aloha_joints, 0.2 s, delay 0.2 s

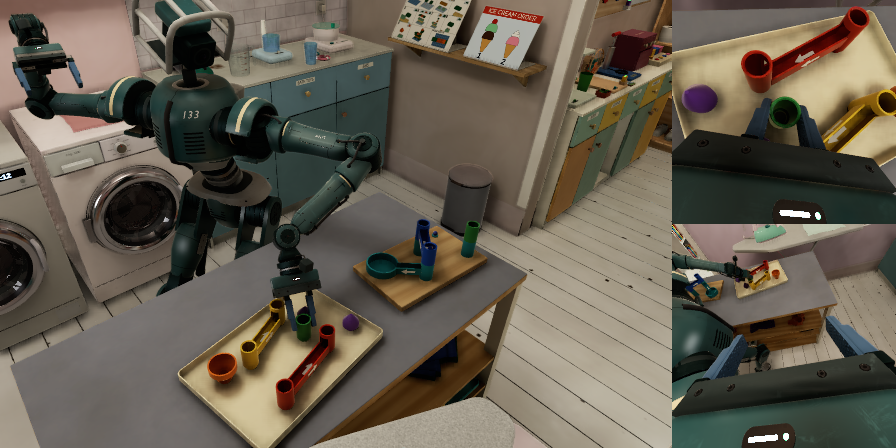R joints 58 78 11 124 -46 90 1, 266 -245 473, 41 73 -55, 89 -46 5, 110. L joints 74 94 -101 117 -149 57 91, 402 530 55, 49 44 -75, 67 -74 0, 36. Torso joints 370. Base. Camera 1092 899 889, -76 -32 -57, -39 92 1
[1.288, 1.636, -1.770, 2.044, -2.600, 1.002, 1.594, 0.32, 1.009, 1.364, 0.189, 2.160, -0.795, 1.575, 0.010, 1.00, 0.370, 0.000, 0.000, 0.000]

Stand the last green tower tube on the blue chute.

[1.298, 1.661, -1.750, 2.063, -2.574, 1.013, 1.561, 0.00, 1.006, 1.363, 0.194, 2.160, -0.795, 1.577, 0.011, 1.00, 0.370, 0.000, 0.000, 0.000]
